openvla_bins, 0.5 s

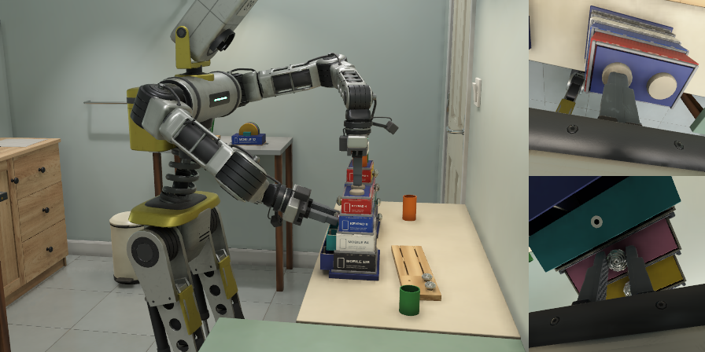R 174 104 1571, 94 33 -3, 19 -46 87, 22. L 234 12 1566, 2 98 21, -19 21 -96, 0. Base. Camera 577, -2 -98 -22

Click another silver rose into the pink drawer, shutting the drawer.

131 128 128 128 128 128 1 128 128 128 128 128 128 1 128 128 128
